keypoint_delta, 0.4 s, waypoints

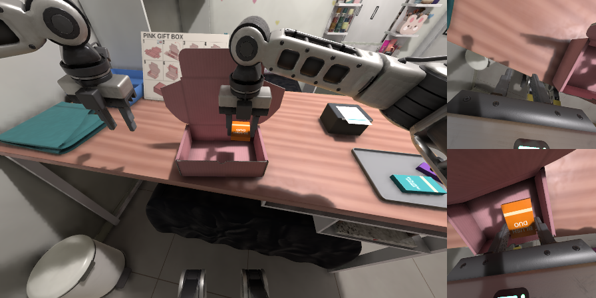R 48 263 325, 1 100 9, 100 -1 -9, 52. L -260 230 310, -9 99 9, 100 9 0, 40. Base. Head 0 46. Camera 382, 0 72 70, 100 0 0

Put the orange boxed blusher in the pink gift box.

R390517506503499495494499507 L500500500 B500500500
